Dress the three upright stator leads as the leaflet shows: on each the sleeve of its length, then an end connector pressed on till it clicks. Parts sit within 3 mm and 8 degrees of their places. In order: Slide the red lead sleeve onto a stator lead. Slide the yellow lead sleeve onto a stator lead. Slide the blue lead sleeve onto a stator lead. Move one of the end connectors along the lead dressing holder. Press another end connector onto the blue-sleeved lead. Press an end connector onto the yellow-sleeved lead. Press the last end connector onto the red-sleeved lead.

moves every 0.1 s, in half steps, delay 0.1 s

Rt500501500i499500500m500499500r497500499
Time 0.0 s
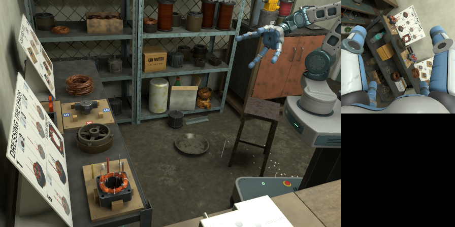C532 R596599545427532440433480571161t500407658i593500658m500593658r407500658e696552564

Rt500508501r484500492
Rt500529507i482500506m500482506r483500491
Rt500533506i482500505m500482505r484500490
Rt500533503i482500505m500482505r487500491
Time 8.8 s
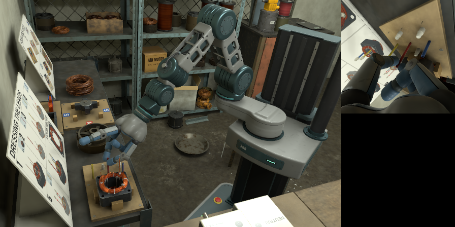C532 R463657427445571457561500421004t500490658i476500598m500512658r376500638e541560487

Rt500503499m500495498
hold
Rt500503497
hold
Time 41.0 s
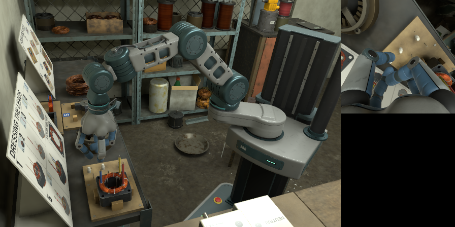C532 R454657433497600496535497406026t500478658i481500623m500522657r473500658e517571468

R512502503505512496500
hold
hold
hold
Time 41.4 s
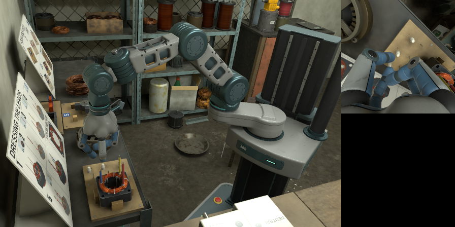C532 R457657433500600500525500403026t500478658i481500623m500522657r473500658e517571466

hold
R500510500t500502500i525500526m500498500r506500499
R500520500i539500534
R500526500i535500528r506500500e493514503
R498528499t500504498i517500511m500495498r504500498
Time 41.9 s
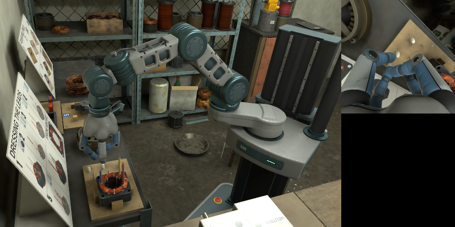C532 R457659433500600500525500403023t500479658i499500644m500521657r477500657e517572466

R499530502t500501500i508500504m500499500r502500500
R500530500t500499500i504500502
R500526500
R500520500
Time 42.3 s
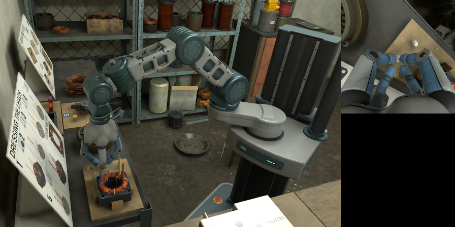C532 R457666433500600500525500403019t500481657i518500657m500519657r480500657e515575466

R500512500
hold
hold
Rt500504500i495500500m500496500r504500500
hold
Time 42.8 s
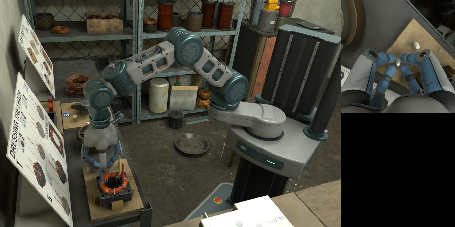C532 R456668433500600500525500403021t500480657i520500657m500519657r480500657e515576466

Rt500504500i495500500m500496500r505500500
Rt500504500i495500500m500496500r505500500
Rt500504500i495500500m500496500r505500500
Rt500505500i495500500m500495500r505500500
